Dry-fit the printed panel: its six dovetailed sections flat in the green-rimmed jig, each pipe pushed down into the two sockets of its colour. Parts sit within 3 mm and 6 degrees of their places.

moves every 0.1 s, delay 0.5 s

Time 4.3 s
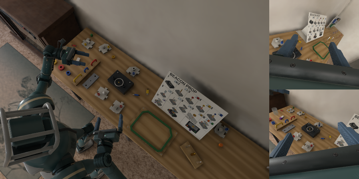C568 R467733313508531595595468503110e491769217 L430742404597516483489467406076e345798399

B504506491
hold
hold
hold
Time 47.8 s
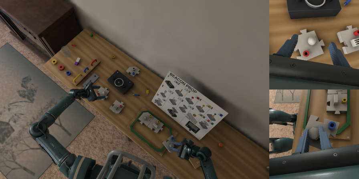C568 R546804286435572524534500594023e606791207 L438817379562571534547500412076e370755298

hold
hold
hold
R500505500500500501500
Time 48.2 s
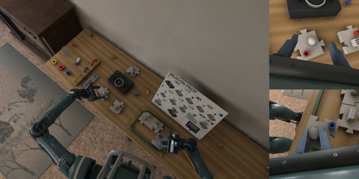C568 R534813289432572512517500599023e602799219 L438818379562571533547500412076e370755298

R499510500
R499512500
R499510500501500501500
R500506500
R500502500
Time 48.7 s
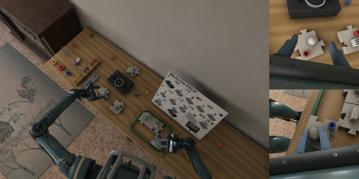C568 R533814290432572511516500599023e602799219 L438817379562571534547500412076e370755298

R500500500
hold
hold
R500501500
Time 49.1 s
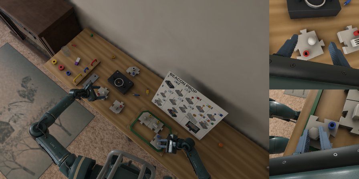C568 R533819290430571512516499599023e601801217 L438817379562571533547500412076e370755298

R501503500500499500500
R501504500
R500504500
R500504500
R500504500
R500504500
